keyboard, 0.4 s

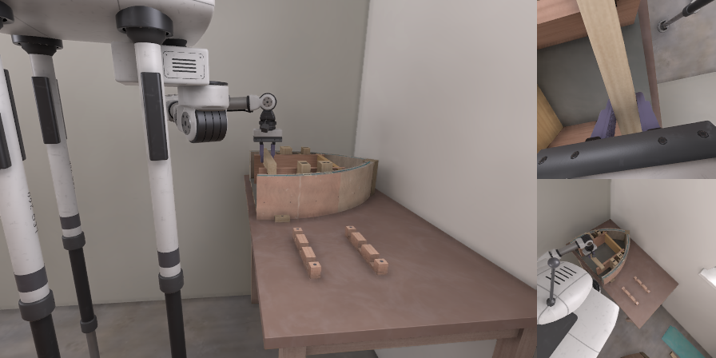R -1 231 1121, 0 100 0, -99 0 -12, 30. Base. Camera 386, 1 27 96, 100 -2 0

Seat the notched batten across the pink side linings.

> f8 s1 x29
